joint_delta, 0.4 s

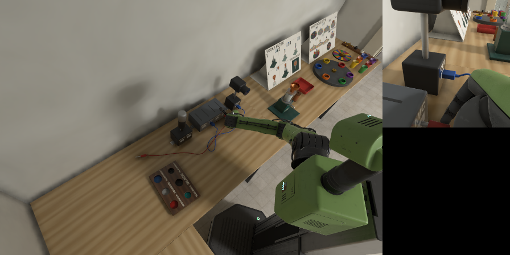R joints -7 46 100 -99 142, 371 -550 46, 37 -31 -87, -62 -78 1, 0, tips 14 36 123, 16 58 125, 6 44 65, -10 41 57. Torso joints 773. Base. Camera 420 343 1130, 11 -56 -82, -96 -28 6

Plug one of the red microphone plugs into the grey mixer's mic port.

R530494463520477501t506531485i507467482m500501498r500501499 B500500500
